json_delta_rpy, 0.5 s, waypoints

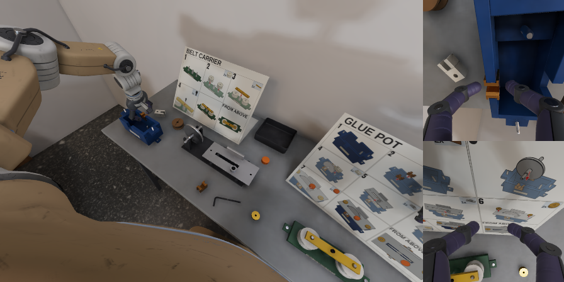R 349 -429 1017, 32 -14 -94, -41 -91 0, 39, tips 0 -28 146, 0 28 146. L 472 533 912, 17 24 -96, -96 26 -11, 34, tips 0 25 146, 0 -25 146. Base. Head 23 53. Camera 86 29 1442, 56 24 -80, 39 -92 0

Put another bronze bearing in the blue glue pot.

{"right": {"thumb": {"thumb_x": 0.0, "thumb_y": -0.3, "thumb_z": -0.7}, "index": {"index_x": 0.0, "index_y": 0.3, "index_z": 0.1}}, "left": {"position": {"x": -2.0, "y": -3.4, "z": 26.2}, "rotation": {"roll": 0.0, "pitch": 0.1, "yaw": -1.0}, "grip": 0.26, "thumb": {"thumb_x": 0.0, "thumb_y": -0.6, "thumb_z": -0.1}, "index": {"index_x": 0.0, "index_y": 1.0, "index_z": 0.0}}, "base": {"forward": 0.0, "left": 0.1, "turn_left": 0.0}}
